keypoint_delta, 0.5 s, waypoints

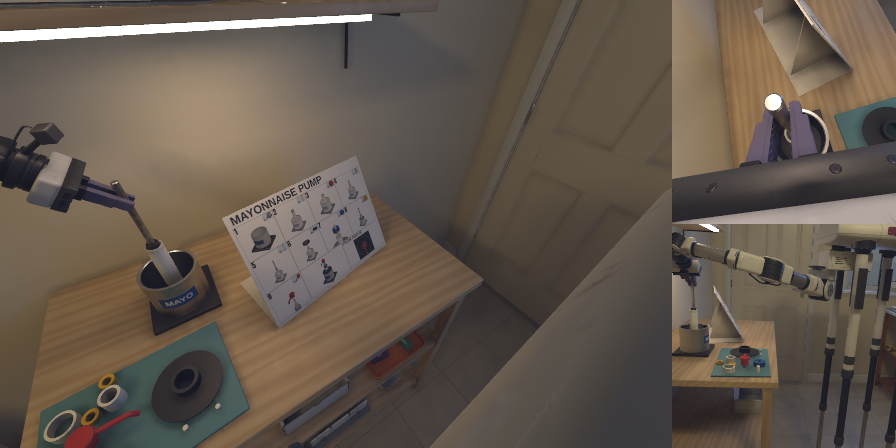R -409 315 436, 63 70 34, 48 0 -88, 13. Base. Camera 638, 0 65 76, 100 0 0

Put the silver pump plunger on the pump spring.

R500566500506501488493501511 B500500500
